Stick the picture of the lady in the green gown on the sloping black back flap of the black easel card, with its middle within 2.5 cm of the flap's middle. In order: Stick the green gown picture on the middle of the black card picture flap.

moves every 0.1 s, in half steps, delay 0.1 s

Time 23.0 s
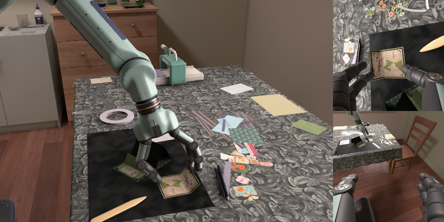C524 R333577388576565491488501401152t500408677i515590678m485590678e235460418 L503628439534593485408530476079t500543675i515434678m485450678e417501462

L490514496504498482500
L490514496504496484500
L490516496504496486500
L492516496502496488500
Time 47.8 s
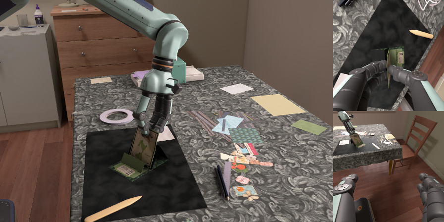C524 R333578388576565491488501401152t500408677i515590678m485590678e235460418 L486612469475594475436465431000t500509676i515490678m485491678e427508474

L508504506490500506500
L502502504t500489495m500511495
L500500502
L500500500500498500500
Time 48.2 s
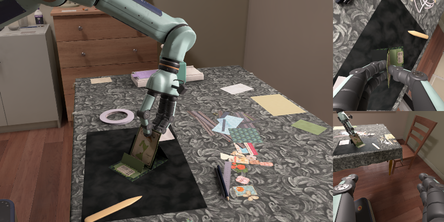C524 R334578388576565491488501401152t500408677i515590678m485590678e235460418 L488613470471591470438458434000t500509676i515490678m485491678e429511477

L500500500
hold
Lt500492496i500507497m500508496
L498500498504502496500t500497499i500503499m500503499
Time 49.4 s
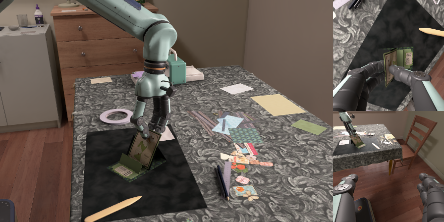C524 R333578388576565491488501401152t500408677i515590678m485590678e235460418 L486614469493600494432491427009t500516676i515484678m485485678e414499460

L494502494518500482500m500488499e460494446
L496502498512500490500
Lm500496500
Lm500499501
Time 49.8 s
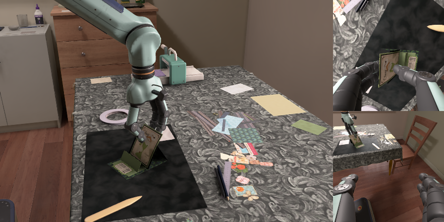C524 R333578388576565491488501401152t500408677i515590678m485590678e235460418 L486614468503600505432506427027t500524676i515477678m485472677e409499452

Lm500501501
Lm500503501
Lt500513500
Lt500519503
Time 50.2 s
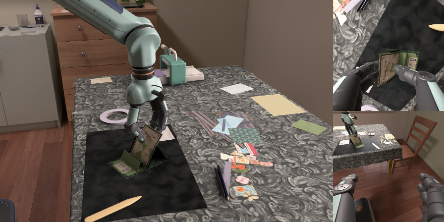C524 R333578388576565491488501401152t500408677i515590678m485590678e235460418 L486614468503600505432506427027t500524676i515476678m485473678e409499452

Lt500519503
Lt500519501
Lt500517500
Lt500514500
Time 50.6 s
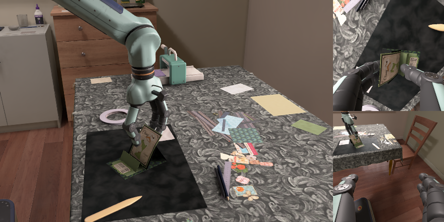C524 R333578388576565491488501401152t500408677i515590678m485590678e235460418 L486614468503600505432506427051t500548679i515476678m485474678e409499452

Lt500509501
Lt500506501
Lt500506501
Lt500506501
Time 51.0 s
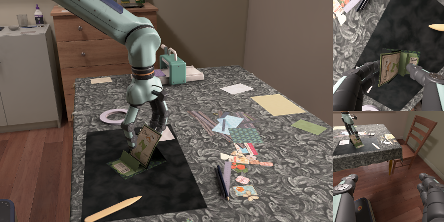C524 R333578388576565491488501401152t500408677i515590678m485590678e235460418 L486615468503600505432506427064t500561680i515476678m485474678e409499452

Lt500506500
Lt500506500
Lt500506500
Lt500499498
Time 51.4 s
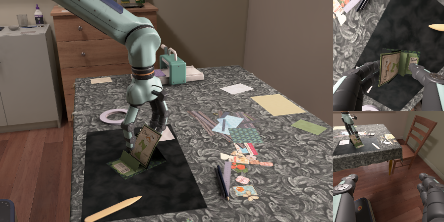C524 R333578388576565491488501401152t500408677i515590678m485590678e235460418 L486615468503600505432506427070t500568680i515476678m485474678e409499452

Lt500509499
Lt500507499
Lt500505500
Lt500505500
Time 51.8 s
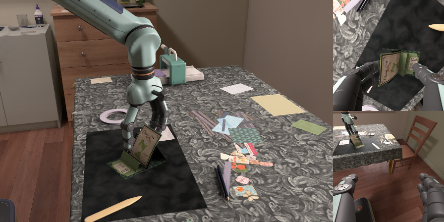C524 R333578388576565491488501401152t500408677i515590678m485590678e235460418 L486615468503600505432506427079t500576679i515476678m485474678e409499452

Lt500505500
Lt500505500
Lt500506499
Lt500507498
Lt500507498
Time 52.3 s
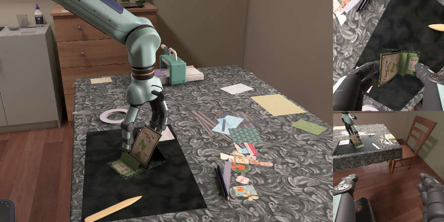C524 R333578388576565491488501401152t500408677i515590678m485590678e235460418 L486615468503600505432506427085t500583679i515476678m485474678e409499452

Lt500506498
Lt500505499
Lt500505499
Lt500502500
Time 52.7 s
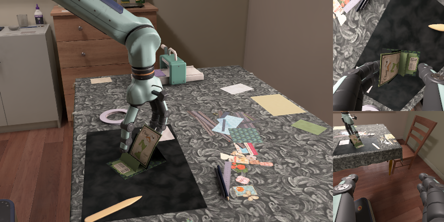C524 R333578388576565491488501401152t500408677i515590678m485590678e235460418 L486615468503600505432506427096t500593676i515476678m485474678e409499452

Lt500509496
Lt500510495
Lt500510495
Lt500508496
Lt500507496
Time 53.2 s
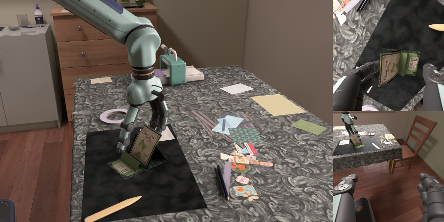C524 R333578388576565491488501401152t500408677i515590678m485590678e235460418 L486615468503600505432506427106t500604671i515476678m485474678e409499452

Lt500505496
Lt500502498
Lt500501499
hold
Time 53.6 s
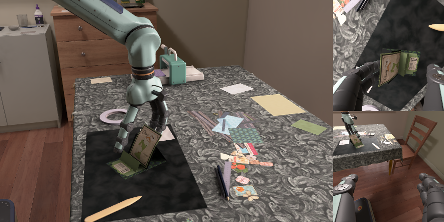C524 R333578388576565491488501401152t500408677i515590678m485590678e235460418 L486615468503600505432506427112t500610667i515476678m485474678e409499452

Lt500499501
Lt500500501
Lt500501500
L500500500500500498500
L500502498506498492500
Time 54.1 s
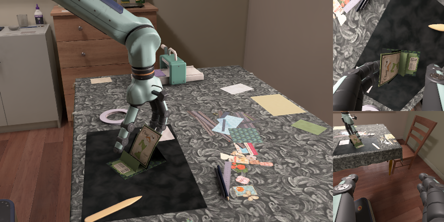C524 R334578388576565491488501401152t500408677i515590678m485590678e235460418 L486615468503600505432506427112t500610667i515476678m485474678e409498452

L500506498514496486500t500499500
L498510496522494482500t500499500
L500510496526494478500t500501500
L500510496528494478500t500500501
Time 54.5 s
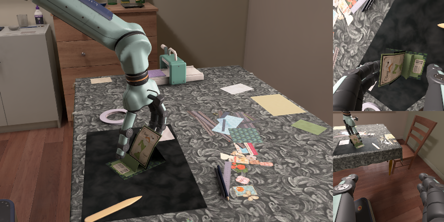C524 R333578388576565491488501401152t500408677i515590678m485590678e235460418 L486616468515597520437525426112t500610667i515476678m485474678e401502441

L500510498528492478500t500501499
L500510498524494480500t500499500
L502508498520496484500
L502504500512498490500t500500501
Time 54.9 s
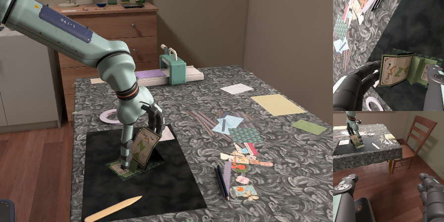C524 R333578388576565491488501401152t500408677i515590678m485590678e235460418 L487618468527589537445546430112t500609667i515476678m485474678e392513426

Lt500498502
Lt500501500
hold
L498502500t500501499
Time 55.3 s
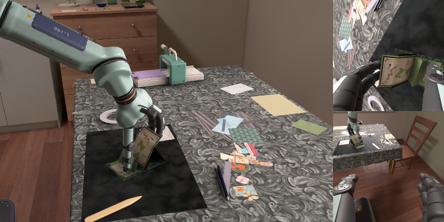C524 R333578388576565491488501401152t500408677i515590678m485590678e235460418 L487618468528588539446548431111t500609668i515476678m485474678e391514425

L496504500500508500500
L494506502500518500500t500501500
L494504502502522498500t500502499
L492506502502520498500
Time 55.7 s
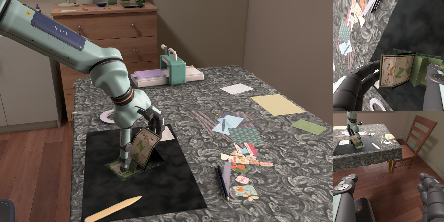C524 R333578388576565491488501401152t500408677i515590678m485590678e235460418 L486619469533587536439549437113t500611667i515476678m485474678e390511426

L496504500504512496500t500499501
L498504500504504496500
L500506502500500500500
L504512504496500504500
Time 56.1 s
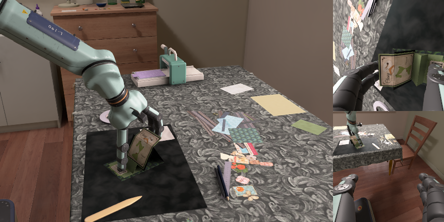C524 R333578388576565491488501401152t500408677i515590678m485590678e235460418 L485620469536587535437550441113t500611667i515476678m485474678e390509427

L506518506492500508500
L508520508490500512500
L508522508488500514500
L508524508488500514500
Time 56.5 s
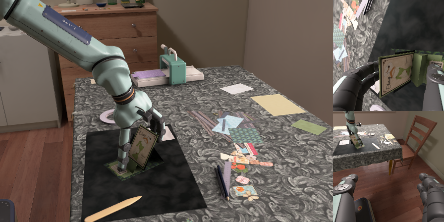C524 R333578388576565491488501401152t500408677i515590678m485590678e235460418 L487623470527592527433539437113t500610667i515476678m485474678e398506435

L506522508488500514500
L506520506490500512500
L504514504494500506500
hold
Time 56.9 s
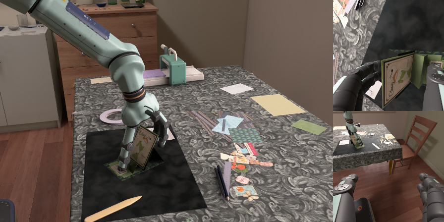C524 R333578388576565491488501401152t500408677i515590678m485590678e235460418 L488626471518596519430527434113t500611667i515476678m485474678e406505443

hold
hold
L500488500
L500472500
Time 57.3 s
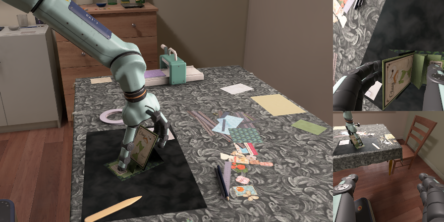C524 R333578388576565491488501401152t500408677i515590678m485590678e235460418 L488626471518596519430526434113t500610667i515476678m485474678e406504443

L508458504
L518454512t500501500
L530464522
L536478526
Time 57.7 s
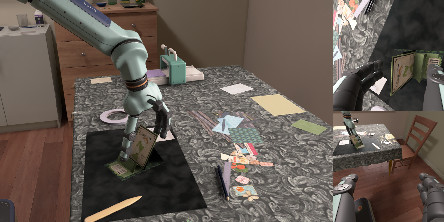C524 R333577388576565491488501401152t500408677i515590678m485590678e235460418 L491617473519596520430528434113t500610667i515476678m485474678e405501445

L538494528t500499501
L536506524t500500501
L530508520
L526502516t500499500
